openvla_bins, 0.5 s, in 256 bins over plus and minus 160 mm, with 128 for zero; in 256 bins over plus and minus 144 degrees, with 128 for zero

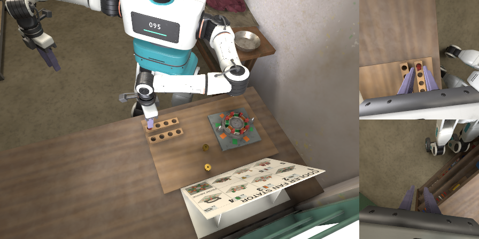R -545 -234 924, -8 51 85, 84 50 -23, 32. L -134 10 942, -7 51 86, -35 -82 46, 30. Base. Camera 900, 8 -52 -85

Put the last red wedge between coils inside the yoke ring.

128 128 128 128 128 128 63 127 133 136 128 128 128 0 128 128 128
